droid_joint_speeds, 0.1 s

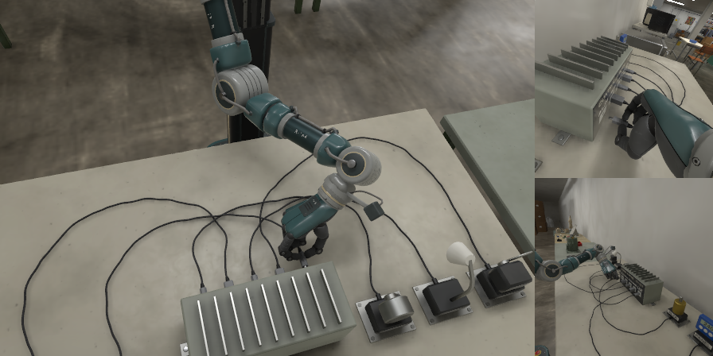R joints 38 0 -29 66 -32 -102 120, 652 -149 45, 39 -13 -91, -11 -99 9, 3, tips 18 33 107, 18 57 109, 7 45 63, -10 43 56, -22 42 51. Torso joints 778. Base. Camera 896 -362 807, -49 24 -84, 35 93 6

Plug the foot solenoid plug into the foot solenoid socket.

[0.10, -0.02, 0.05, -0.15, 0.05, 0.02, -0.07, 1.00, 0.000, 0.000, 0.000, 0.000, 0.000, 0.000, 0.000, 0.000, 0.000, 0.000, 0.000, 0.000, 0.000, 0.000, 0.000, 0.000, 0.000, 0.000, 0.00]
